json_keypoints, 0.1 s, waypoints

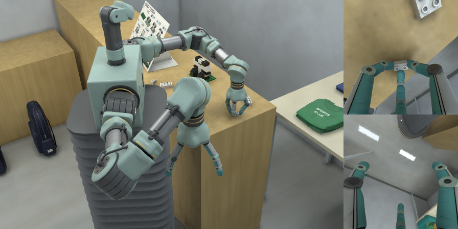R 278 -442 1291, 0 0 -100, 89 46 0, 142, tips 0 -82 147, 71 41 147, -71 41 147. L 512 208 973, 0 0 -100, 99 14 0, 20, tips 0 23 146, 17 -15 145, -7 -4 140. Base. Camera 240 -1233 2048, -2 80 -59, 100 -2 -5
{"right": {"points": [277.8, -442.8, 1410.7, 206.1, -479.8, 1290.5, 349.8, -404.7, 1291.0], "thumb": [0.0, -81.8, 146.7], "index": [70.7, 40.8, 146.7], "middle": [-70.7, 40.8, 146.7]}, "left": {"points": [511.7, 207.7, 1092.5, 531.6, 211.0, 972.6, 492.3, 205.4, 972.4], "thumb": [0.0, 23.3, 146.2], "index": [16.9, -14.6, 145.2], "middle": [-6.7, -3.9, 139.9]}, "base": [0.0, 0.0, 0.000]}

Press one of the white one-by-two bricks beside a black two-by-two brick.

{"right": {"points": [277.1, -443.1, 1410.6, 206.7, -480.9, 1289.8, 349.5, -404.1, 1291.4]}, "left": {"points": [507.4, 222.3, 1122.7, 520.6, 224.3, 1002.7, 495.7, 220.4, 1002.6], "thumb": [0.0, 7.4, 139.5], "index": [5.5, 5.9, 136.1], "middle": [-3.8, -2.4, 138.5]}}
